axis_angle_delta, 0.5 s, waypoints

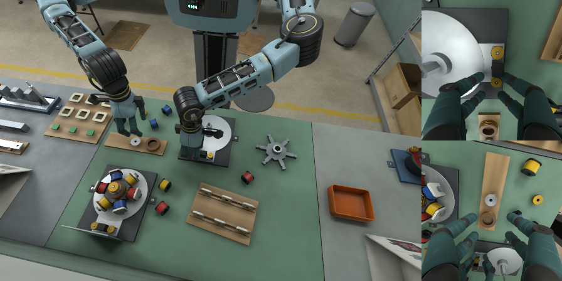R 501 -158 116, 0 0 -100, -98 -18 0, 48, tips 19 -32 131, 19 32 131, -19 32 131, -19 -32 131. L 514 30 44, 0 -1 -100, 100 0 0, 26, tips 19 22 132, 19 -20 132, -19 -19 131, -19 18 131. Base. Camera 839 146 647, -52 -9 -85, -19 98 0

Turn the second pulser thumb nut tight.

right position: 0.0 -0.3 0.0; rotation: 0.95 -0.31 -0.09 0.1; gripper: 4.9; thumb: 0.0 0.0 0.0; index: 0.0 0.0 0.0; middle: 0.0 0.0 0.0; ring: 0.0 0.0 0.0
left position: 1.6 -0.9 0.0; rotation: 0.47 0.81 -0.35 0.4; gripper: 2.1; thumb: 0.0 -0.4 -0.1; index: 0.0 0.2 -0.1; middle: 0.0 0.0 0.0; ring: 0.0 0.0 0.0
base: 0.0 0.0 0.0
